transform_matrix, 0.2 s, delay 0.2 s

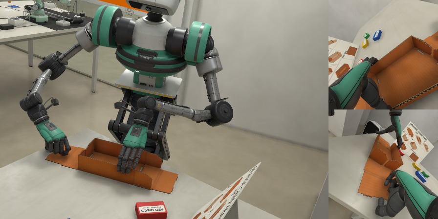R 467 -213 -2, 3 9 -100, 29 95 10, 23, tips 16 20 106, 17 72 108, 6 44 74, -10 40 66, -22 40 59. L 464 64 45, -2 0 -100, -100 3 2, 96, tips 15 37 106, 21 -130 107, 4 -131 108, -13 -131 105, -31 -125 84. Base. Camera 1561 339 772, -90 -14 -41, -22 97 14
right matrix: -0.957 0.289 0.035 0.467 0.291 0.952 0.093 -0.213 -0.006 0.099 -0.995 -0.002; gripper: 0.023; thumb: 0.016 0.020 0.106; index: 0.017 0.072 0.108; middle: 0.006 0.044 0.074; ring: -0.010 0.040 0.066; little: -0.022 0.040 0.059
left matrix: -0.031 -0.999 -0.017 0.464 -1.000 0.031 -0.001 0.064 0.002 0.017 -1.000 0.045; gripper: 0.096; thumb: 0.015 0.037 0.106; index: 0.021 -0.130 0.107; middle: 0.004 -0.131 0.108; ring: -0.013 -0.131 0.105; little: -0.031 -0.125 0.084
base: 0.000 0.000 0.000

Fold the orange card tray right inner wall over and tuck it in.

right matrix: -0.957 0.288 0.031 0.468 0.290 0.952 0.101 -0.203 0.000 0.106 -0.994 -0.005; gripper: 0.010; thumb: 0.017 0.022 0.107; middle: 0.006 0.044 0.075; ring: -0.010 0.041 0.066; little: -0.021 0.040 0.060
left matrix: -0.025 -0.999 0.020 0.466 -1.000 0.025 0.004 0.065 -0.005 -0.020 -1.000 0.029; thumb: 0.017 0.028 0.112; index: 0.021 -0.128 0.108; middle: 0.004 -0.130 0.109; ring: -0.013 -0.131 0.104; little: -0.031 -0.125 0.083
